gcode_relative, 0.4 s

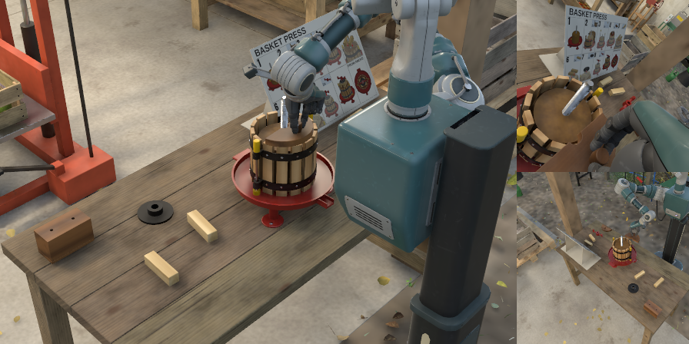R 419 -130 290, 3 0 -100, 42 -91 1, 12, tips 15 31 124, 24 57 126, 6 59 125, -10 43 56, -22 42 51. Base. Camera -572 988 1258, 57 -57 -59, -71 -71 0

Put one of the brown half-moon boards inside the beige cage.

G91 G1 X27.3 Y-50.0 Z-21.2 A0.0 B-0.5 C-2.2 S0.0
